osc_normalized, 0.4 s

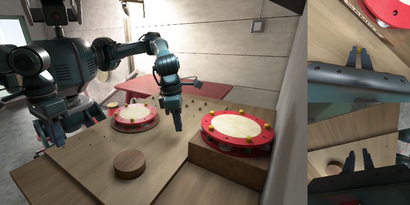R 422 -236 120, 0 0 -100, -100 -5 0, 22. L 607 74 73, 16 8 -98, 50 -87 1, 13. Base. Camera 869 -348 376, -60 69 -40, 77 64 -5

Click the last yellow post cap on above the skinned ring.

[0.000, 0.000, 0.000, 0.000, 0.000, 0.000, 0.60, -0.540, 0.133, 0.123, 0.000, 0.000, 0.000, 1.00, 0.000, 0.000, 0.000]
